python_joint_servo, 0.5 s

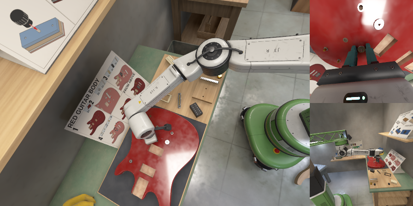R joints 28 80 -105 53 -90 72 -167, 938 28 926, 0 0 -100, -23 97 0, 28. Torso joints 528. Base. Camera 804 160 1678, 13 -37 -92, -98 8 -18
arm.servo_j([0.482, 1.388, -1.826, 0.920, -1.566, 1.254, -2.918])
arm.gripper.move(0.028)
torso.move(0.528)
base.move(0.000, 0.000, 0.000)

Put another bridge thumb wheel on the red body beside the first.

arm.servo_j([0.482, 1.388, -1.826, 0.920, -1.566, 1.253, -2.916])
arm.gripper.move(0.014)
